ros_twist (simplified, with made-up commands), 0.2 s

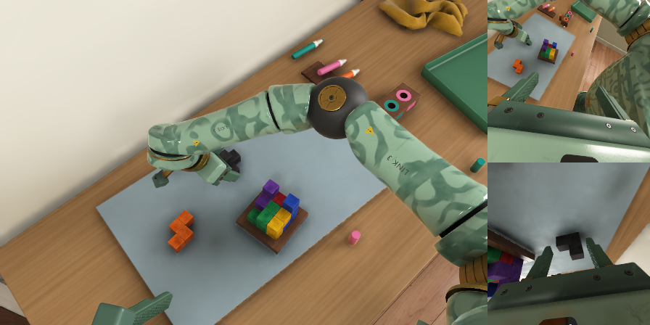R 577 -308 50, -13 -48 -87, 97 -26 0, 65. L 357 20 346, -12 -73 -67, -99 7 11, 110. Base. Camera 266 57 848, 30 -42 -86, -83 -55 -2

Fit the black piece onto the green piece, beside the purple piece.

right_twist: {linear: {x: -0.005, y: -0.021, z: -0.068}, angular: {x: 0.00, y: 0.00, z: 0.00}}
right_gripper: {position: 0.065}
left_twist: {linear: {x: 0.000, y: 0.000, z: 0.000}, angular: {x: 0.00, y: 0.00, z: 0.00}}
left_gripper: {position: 0.110}
cmd_vel: {linear: {x: 0.000, y: 0.000}, angular: {z: 0.00}}
